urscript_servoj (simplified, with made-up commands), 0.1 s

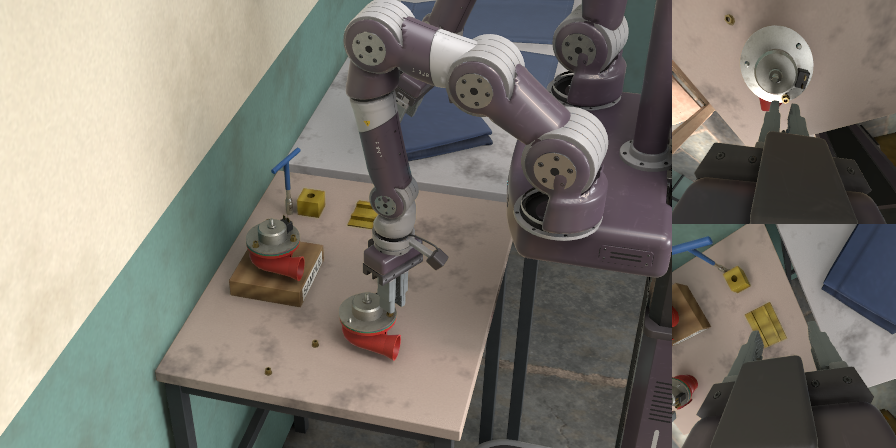R joints 15 -6 74 89 32 1 -32, 416 -284 206, 37 -9 -93, -26 -97 -1, 66. L joints -8 51 14 126 -1 -12 -23, 323 151 101, 1 -1 -100, -52 -85 0, 15. Torso joints 841. Base. Camera -6 1489 1269, 25 -77 -59, -96 -28 -3
right: servoj([0.2652, -0.0964, 1.2885, 1.5503, 0.5659, 0.0127, -0.5666])
right: rq_move(77)
left: servoj([-0.1377, 0.8975, 0.2522, 2.1980, -0.0206, -0.2172, -0.3939])
left: rq_move(214)
set_torso([0.841])
set_base([0.000, 0.000, 0.0000])

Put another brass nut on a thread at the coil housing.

right: servoj([0.2641, -0.0952, 1.2859, 1.5523, 0.5662, 0.0117, -0.5660])
left: servoj([-0.0750, 0.7825, 0.2270, 2.2541, -0.0342, -0.2113, -0.2983])
left: rq_move(181)
set_base([0.000, 0.000, -0.0002])
